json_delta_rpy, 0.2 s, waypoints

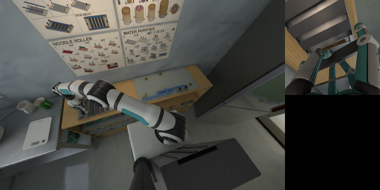R 482 568 867, -6 -1 -100, -21 98 0, 5, tips 0 -11 146, 89 -29 145, 6 8 147, -7 8 146, -90 -29 145. Base. Camera 7 171 1631, 49 -15 -86, -30 -96 0

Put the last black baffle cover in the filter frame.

{"arm": {"position": {"x": 0.1, "y": -5.7, "z": 2.4}, "rotation": {"roll": -0.2, "pitch": -0.4, "yaw": -1.0}, "grip": 0.00, "thumb": {"thumb_x": -1.0, "thumb_y": 10.0, "thumb_z": -6.0}, "index": {"index_x": 0.8, "index_y": -0.1, "index_z": 0.0}, "middle": {"middle_x": -5.1, "middle_y": -8.8, "middle_z": -5.1}, "ring": {"ring_x": 6.9, "ring_y": -7.9, "ring_z": -6.0}, "little": {"little_x": -0.2, "little_y": -0.2, "little_z": -0.1}}, "base": {"forward": 0.1, "left": 0.0, "turn_left": 0.0}}
